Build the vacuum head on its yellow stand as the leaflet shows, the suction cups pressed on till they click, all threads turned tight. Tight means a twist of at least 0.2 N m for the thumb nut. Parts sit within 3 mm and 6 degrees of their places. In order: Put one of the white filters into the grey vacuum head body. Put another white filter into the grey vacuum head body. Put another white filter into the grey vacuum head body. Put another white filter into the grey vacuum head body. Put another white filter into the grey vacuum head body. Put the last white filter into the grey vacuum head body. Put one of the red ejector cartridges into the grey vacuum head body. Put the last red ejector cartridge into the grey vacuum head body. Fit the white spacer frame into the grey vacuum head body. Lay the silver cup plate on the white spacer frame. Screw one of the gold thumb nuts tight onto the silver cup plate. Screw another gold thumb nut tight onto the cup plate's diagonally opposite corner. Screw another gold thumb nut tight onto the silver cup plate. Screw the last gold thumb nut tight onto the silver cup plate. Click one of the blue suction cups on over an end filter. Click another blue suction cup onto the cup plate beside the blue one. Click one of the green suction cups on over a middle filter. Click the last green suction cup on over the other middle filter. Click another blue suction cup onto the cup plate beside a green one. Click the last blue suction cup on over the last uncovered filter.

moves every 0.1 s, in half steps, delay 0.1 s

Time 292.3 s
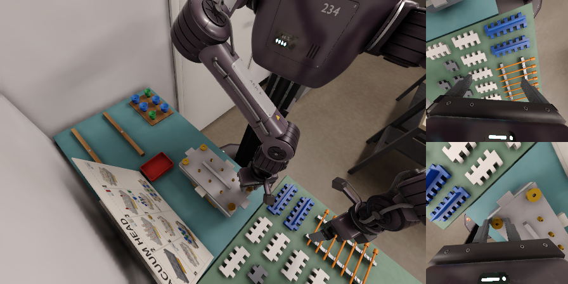C556 R547661313500600500404500473035e499547349 L597642277500600500592500540110e660539299

R499498503498394501500e502502499
R499500504500394500500e500506500 Le497500497
R501498502500394500500e502502499 Le497498497
R499500503500394500500e502502499 Le497500497
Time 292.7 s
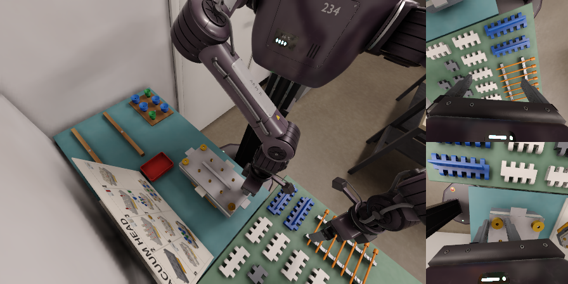C556 R547661312500600500453500412035e499547349 L597642277500600500592500540110e659538299

R499498503500394500500e502504499
R499498503500394500500
R499500504500420500500
R501498502500462500500e507494495
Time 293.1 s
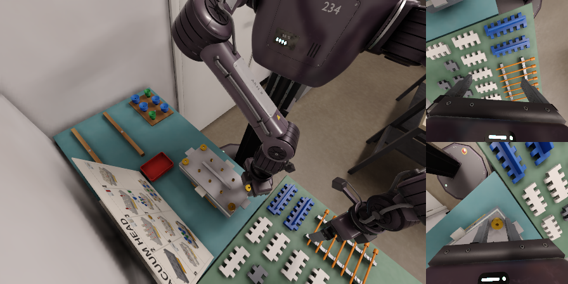C556 R547661312500600500529500404035e500546349 L597642277500600500592500540110e659538299

R501498502500490500500
hold
R499498503499500498482
hold
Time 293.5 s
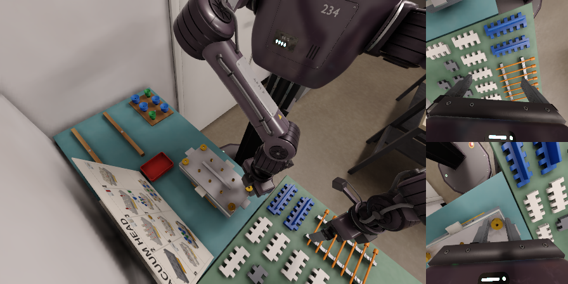C556 R548661312500600500539500408035e500545349 L597642277500600500592500540110e660539299

hold
hold
hold
hold
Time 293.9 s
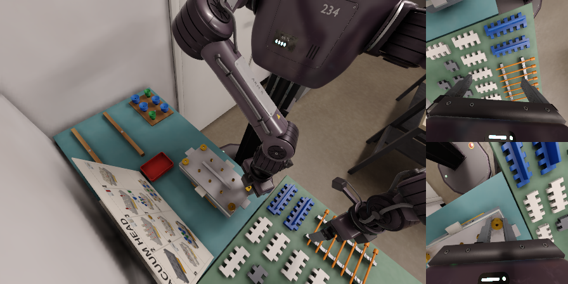C556 R548661312501600500539500408024e500545349 L597642277500600500592500540110e660539299

hold
R499498503500500500492
R499498503500516500500
R499498503500542500500
R499498503500568500500
R499498503500590500500
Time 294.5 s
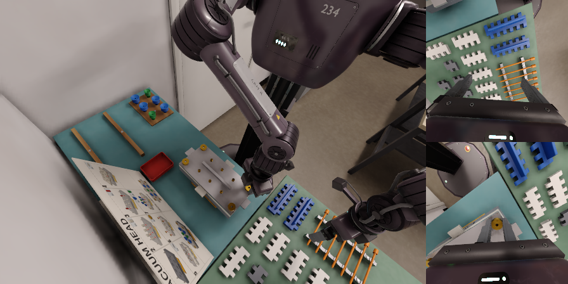C556 R548661312501600500525500403023e499547349 L597642277500600500592500540110e660539299

R499498504500602500500
R499498504500604500500
R499498504500606500500
R499498504500606500500
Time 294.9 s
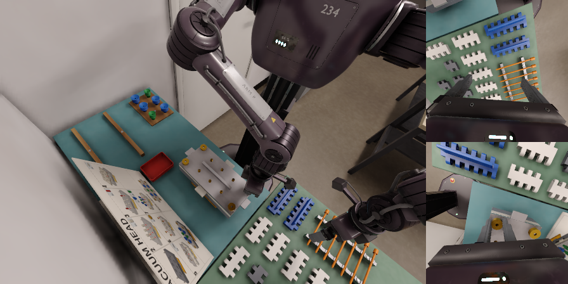C556 R548661312500600500453500412023e496554351 L597642277500600500592500540110e660539299

R499498504500606500500
R499498504500606500500
R499498504500606500500
R499498504500606500500
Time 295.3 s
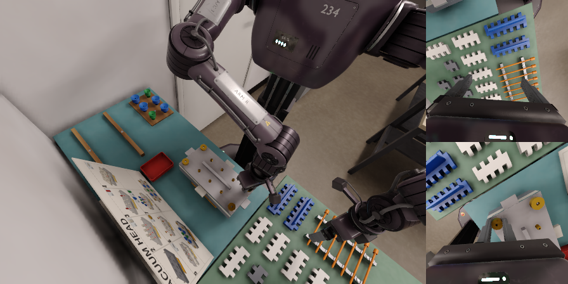C556 R548661312500600500404500473023e493562353 L597642277500600500592500540110e660539299

R499498504500606500500e501510504
R499498504499606498500e504498499
R499498504499606498500e502500499
R499498504499606498500e503496497
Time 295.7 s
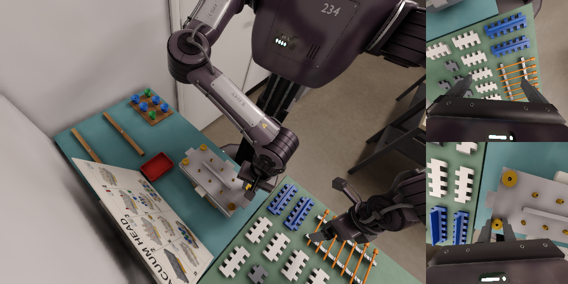C556 R547661312500600500414500551023e493566355 L597642277500600500592500540110e660538299

R499498504499606498500e502502499
R499498504499606498500e502502499
R499498504499606498500e502502499
R499498504500606500500e504502499
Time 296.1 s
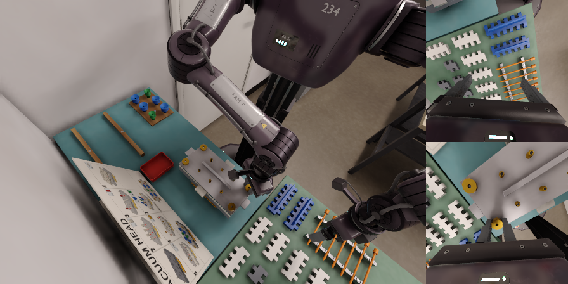C556 R547661312500600500478500597023e493566355 L597642277500600500592500540110e660538299

R501498504500606500500e504498499
R501498504500608500500e504500499
R499498504500606500500e504500499
R499498504500606500500e502500499
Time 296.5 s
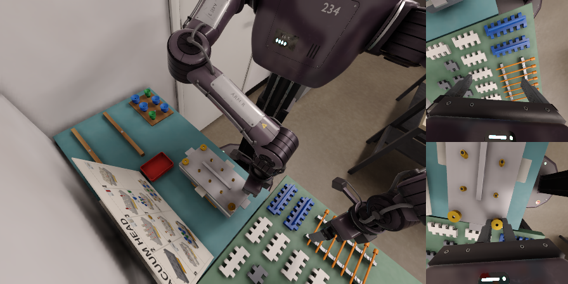C556 R547661312500600500555500583023e493566355 L597642277500600500592500540110e660538299

R499498504500606500500e502500499
R499498503500608500500e504502499
R499498503500606500500e503506501
R499498503500606500500
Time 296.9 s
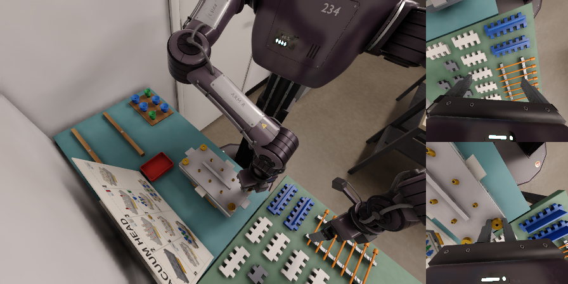C556 R547661312500600500599500517023e493566355 L597642277500600500592500540110e660538299

R499498503500582500500
R499498503500538500500e503506501
R499498503500510500500
hold
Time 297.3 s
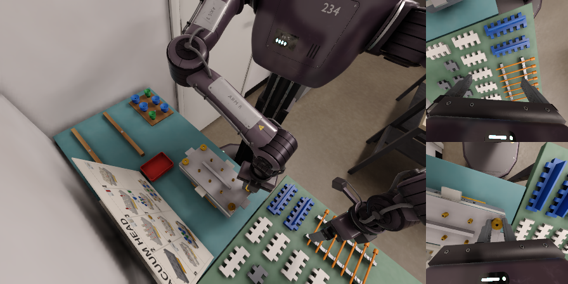C556 R548661312500600500592500461023e493569356 L597642277500600500592500540110e660538299

hold
R499498503500500500512
hold
hold
hold
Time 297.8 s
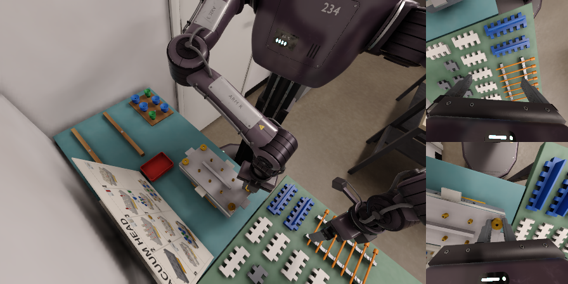C556 R548661312500600500592500460026e493569356 L597642277500600500592500540110e660538299

hold
hold
R501500504498484501500
R501500504498460501500
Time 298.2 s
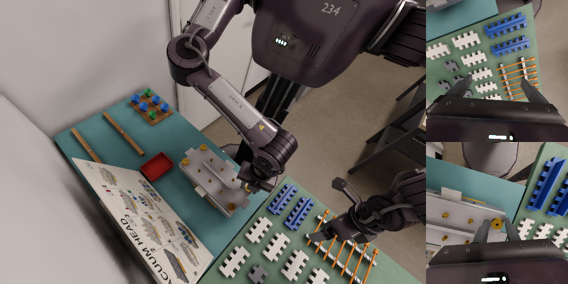C556 R547661312500600500592500462035e493569356 L597642277500600500592500540110e659538299

R499498504500432500500
R497498503500410500500e503472490
R499498503500398500500
R501498502500394500500
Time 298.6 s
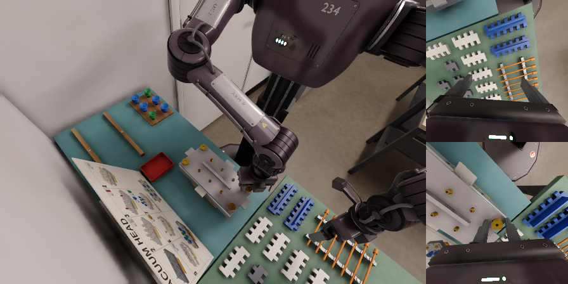C556 R547661312500600500599500517035e493565354 L597642277500600500592500540110e660538299

R501498504500394500500e510464488
R499498503500394500500
R499498503500396500500
R499498504500394500500e516462490
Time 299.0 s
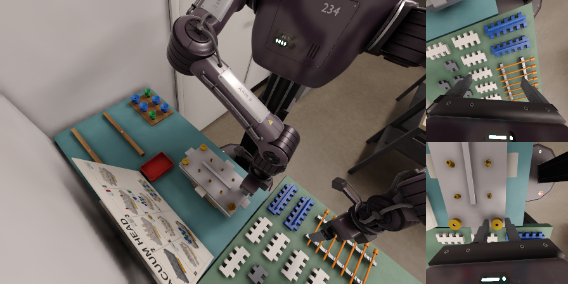C556 R548661312500600500556500583035e495558352 L597642277500600500592500540110e660538299

R499498503500394500500
R499498503498394501500
R499498503498394501500
R499498503500396500500e513484495
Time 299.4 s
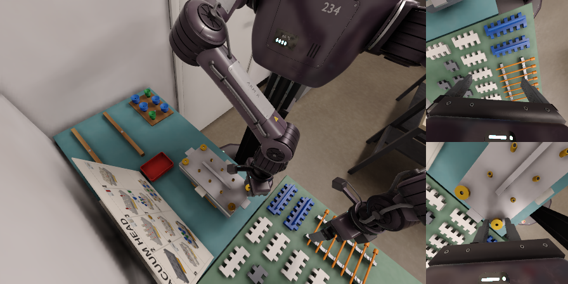C556 R548661312500600499469501595035e499548349 L597642277500600500592500540110e659538299

R499498504500394500500e504500499 Le495496498
R499500504500394500500e502506499
R499498503500394500500e500504500 Le499506498
R499498503500394500500e504500499 Le499506498
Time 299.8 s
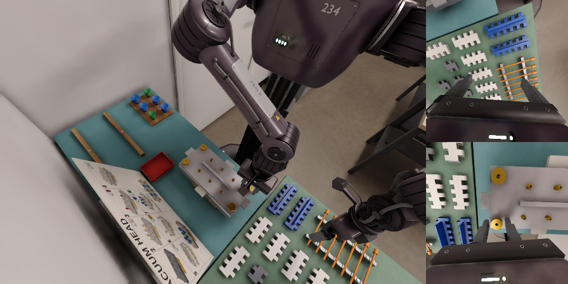C556 R547661312500600500415500552035e499548349 L597642277500600500592500540110e659538299

R499498503500394500500e504502499
R501498502500394500500e502502499 Le494498496
R499500503500394500500e502502499 Le497500497
R499500503500394500500e502500499 Le497502497
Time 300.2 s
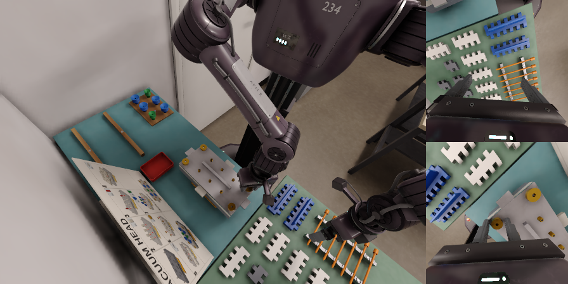C556 R548661312500600500403500474035e499548349 L597642277500600500592500540110e659538299

R499498503499394498500e501500497
R501498504499394498500e501504497
R499498504498396501500e502502499
R499498503498396501500e504500499
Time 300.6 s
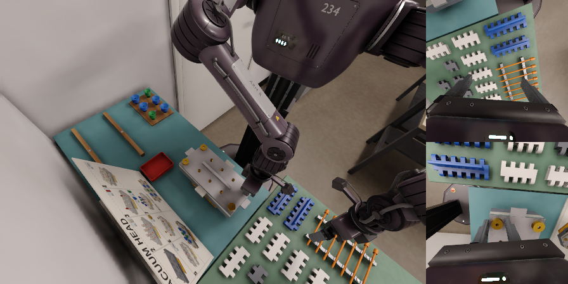C556 R548661312500600500452500412035e499548349 L597642277500600500592500540110e660539299

R499500503500394500500e506500498
R499498503500394500500e502504499
R499498503500418500500e503504497
R499500503500460500500
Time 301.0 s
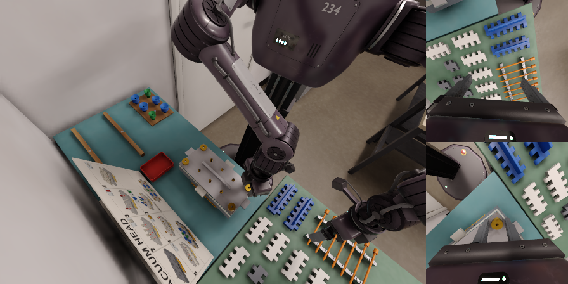C556 R547661312500600500533500406035e499547349 L597642277500600500592500540110e660538299

hold
hold
R499498504500502500482
hold
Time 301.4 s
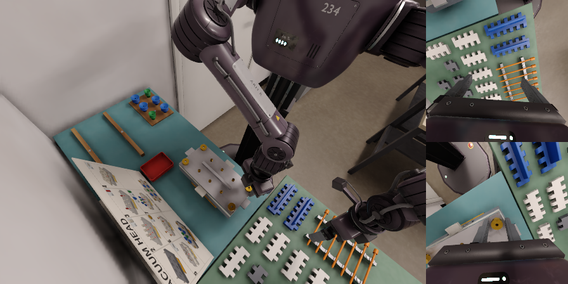C556 R547661312500600500537500407035e500547349 L597642277500600500592500540110e660539299

hold
hold
hold
hold
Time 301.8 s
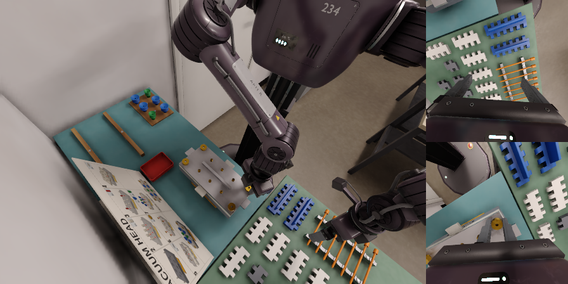C556 R548661312500600500537500407024e500547349 L597642277500600500592500540110e660539299

hold
R499498504500500500492
R499498504500514500500
R499498504500540500500
R499498504500566500500
R499498504500590500500
